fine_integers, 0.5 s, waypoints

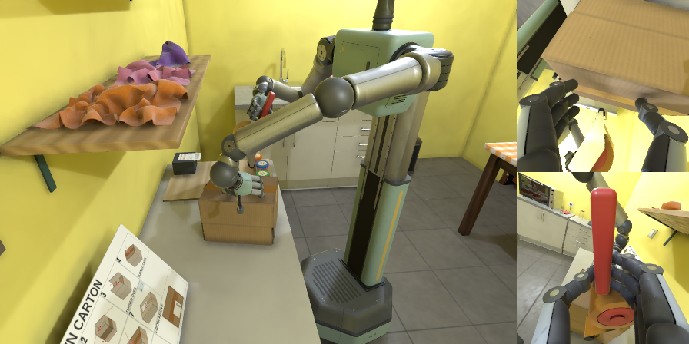R 452 -119 413, 37 92 -12, 84 -28 47, 16, tips 0 -18 145, 23 17 147, 0 16 146, -23 14 146. L 590 67 224, -46 -55 -69, 86 -46 -21, 85, tips 0 59 144, 23 -45 147, 0 -44 147, -23 -44 147. Base. Camera 870 863 786, -33 -80 -50, -92 38 -1
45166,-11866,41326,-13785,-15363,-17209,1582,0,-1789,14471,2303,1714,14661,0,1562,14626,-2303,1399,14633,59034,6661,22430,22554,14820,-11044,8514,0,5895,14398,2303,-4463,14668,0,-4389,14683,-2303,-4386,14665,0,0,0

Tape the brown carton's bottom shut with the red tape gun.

49703,-22529,35954,-12838,-17148,-18318,122,0,1199,12883,2303,-372,13771,0,-56,13989,-2303,47,14080,58750,6727,22684,22561,14872,-11057,7237,0,4643,14487,2303,-4500,14668,0,-4376,14683,-2303,-4432,14666,-13,-2,4
